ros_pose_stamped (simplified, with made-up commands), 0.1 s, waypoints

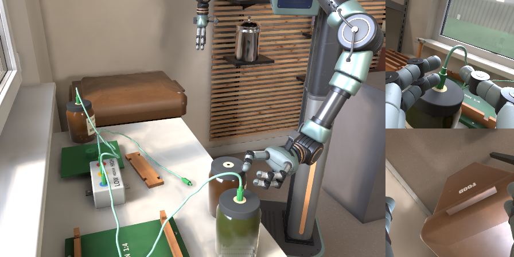R 427 -366 255, 0 0 -100, 0 100 0, 126, tips 0 -75 146, 12 74 147, -12 74 147. L 151 730 193, 59 80 11, 77 -60 23, 22, tips 0 21 146, 12 -18 147, -12 -19 147. Base. Camera 181 1397 604, 15 -89 -42, -99 -17 1
right_pose: {position: {x: 0.4271, y: -0.3659, z: 0.2550}, orientation: {x: 0.000, y: -1.000, z: -0.001, w: 0.001}}
right_gripper: {position: 0.1261}
right_thumb: {thumb_x: 0.0000, thumb_y: -0.0749, thumb_z: 0.1456}
right_index: {index_x: 0.0115, index_y: 0.0736, index_z: 0.1467}
right_middle: {middle_x: -0.0115, middle_y: 0.0736, middle_z: 0.1467}
left_pose: {position: {x: 0.1512, y: 0.7295, z: 0.1931}, orientation: {x: -0.556, y: -0.368, z: -0.700, w: 0.255}}
left_gripper: {position: 0.0221}
left_thumb: {thumb_x: 0.0000, thumb_y: 0.0205, thumb_z: 0.1459}
left_index: {index_x: 0.0115, index_y: -0.0185, index_z: 0.1468}
left_middle: {middle_x: -0.0115, middle_y: -0.0189, middle_z: 0.1471}
base: {forward: 0.0000, left: 0.0000, turn_left: 0.000}

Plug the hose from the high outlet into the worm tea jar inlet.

right_pose: {position: {x: 0.4281, y: -0.3655, z: 0.2545}, orientation: {x: 0.000, y: -1.000, z: -0.001, w: 0.001}}
left_pose: {position: {x: 0.1519, y: 0.7233, z: 0.2013}, orientation: {x: -0.501, y: -0.422, z: -0.722, w: 0.222}}
left_gripper: {position: 0.0215}
left_thumb: {thumb_x: 0.0000, thumb_y: 0.0204, thumb_z: 0.1464}
left_index: {index_x: 0.0115, index_y: -0.0190, index_z: 0.1469}
left_middle: {middle_x: -0.0115, middle_y: -0.0187, middle_z: 0.1472}
base: {forward: 0.0001, left: 0.0000, turn_left: 0.000}
